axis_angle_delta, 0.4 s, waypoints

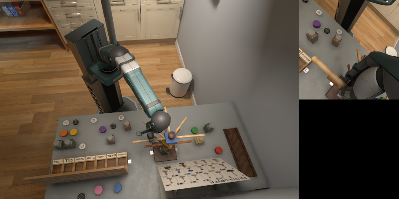R 620 -241 308, 31 -37 -88, -66 58 -48, 7, tips 16 37 124, 21 59 125, 4 58 125. Base. Camera 747 -450 1115, -30 42 -86, 78 62 3

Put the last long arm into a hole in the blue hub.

position: 0.4 0.3 0.0; rotation: 0.43 -0.87 -0.24 0.1; gripper: 0.0; thumb: 0.1 1.6 -0.6; index: 0.0 -1.0 -0.4; middle: 0.0 -0.6 -0.3
base: 0.0 0.0 0.0
